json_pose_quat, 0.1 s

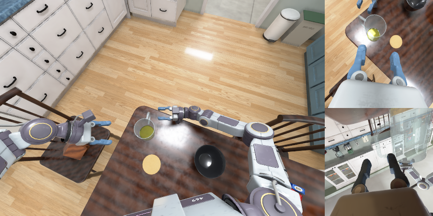R 428 -49 840, 21 98 -5, -98 21 0, 37. L 338 168 1007, -1 -61 -79, -100 1 0, 55. Base. Head -12 68. Camera 216 -12 1448, 37 -8 -93, -21 -98 0
{"right": {"position": [0.428, -0.049, 0.840], "rotation": [0.536, -0.456, 0.564, 0.433], "gripper": 0.037}, "left": {"position": [0.338, 0.168, 1.007], "rotation": [0.231, 0.667, -0.671, 0.227], "gripper": 0.055}, "base": [0.000, 0.000, 0.000], "head": [-0.216, 1.185]}

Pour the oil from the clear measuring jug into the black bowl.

{"right": {"position": [0.430, -0.036, 0.840]}, "head": [-0.213, 1.186]}
